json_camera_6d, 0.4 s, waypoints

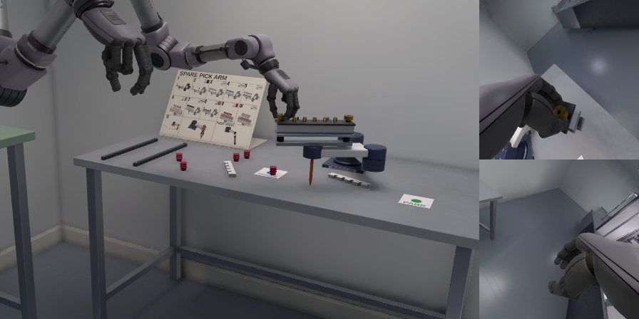R -204 -134 987, -3 96 28, 89 15 -44, 32, tips 15 23 124, 23 71 125, 5 71 125, -11 40 66, -27 37 59. L 125 -134 1651, -4 96 29, -82 -19 54, 20, tips 15 -30 124, 22 -65 125, 5 -65 125, -12 -41 57, -27 -39 52. Base. Camera 564, 3 -96 -28
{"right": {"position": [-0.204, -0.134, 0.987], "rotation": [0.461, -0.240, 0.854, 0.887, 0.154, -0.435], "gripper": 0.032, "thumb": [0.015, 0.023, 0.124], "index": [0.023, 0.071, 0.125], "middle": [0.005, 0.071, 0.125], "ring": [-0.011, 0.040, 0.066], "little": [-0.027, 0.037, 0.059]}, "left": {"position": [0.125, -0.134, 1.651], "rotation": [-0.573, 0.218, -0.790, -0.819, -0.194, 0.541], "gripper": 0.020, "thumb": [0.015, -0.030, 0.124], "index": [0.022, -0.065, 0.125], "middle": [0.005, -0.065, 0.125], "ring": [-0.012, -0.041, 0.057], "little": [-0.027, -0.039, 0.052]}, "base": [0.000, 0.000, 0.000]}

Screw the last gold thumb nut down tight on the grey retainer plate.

{"right": {"position": [-0.204, -0.134, 0.987], "rotation": [0.461, -0.239, 0.855, 0.887, 0.154, -0.436], "gripper": 0.032, "thumb": [0.015, 0.023, 0.124], "index": [0.023, 0.070, 0.125], "middle": [0.005, 0.071, 0.125], "ring": [-0.012, 0.040, 0.065], "little": [-0.027, 0.038, 0.059]}, "left": {"position": [0.123, -0.135, 1.653], "rotation": [-0.989, 0.008, -0.147, -0.143, -0.285, 0.948], "gripper": 0.006, "thumb": [0.017, -0.046, 0.118], "index": [0.021, -0.055, 0.122], "middle": [0.005, -0.056, 0.121], "ring": [-0.012, -0.043, 0.056], "little": [-0.027, -0.040, 0.051]}, "base": [0.000, 0.000, 0.000]}
